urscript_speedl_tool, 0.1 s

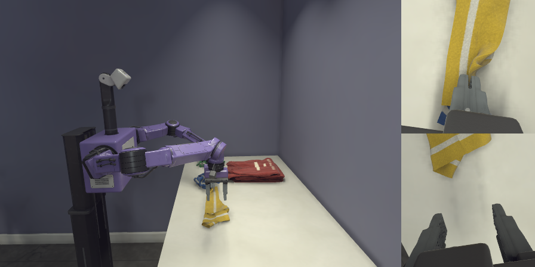R 51 494 1028, 0 100 0, 100 0 -2, 59. L 49 615 1422, -1 91 -42, -100 0 2, 2. Base. Camera 1456, -1 21 98, 100 3 0

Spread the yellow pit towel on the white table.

speedl(in_tool([0.109, 0.013, 0.089, 0.00, 0.00, 0.00]), a=5) # right
rq_move(111) # right
speedl(in_tool([0.000, 0.000, 0.000, 0.00, 0.00, 0.00]), a=5) # left
rq_move(254) # left
set_base([0.000, 0.000, 0.00])
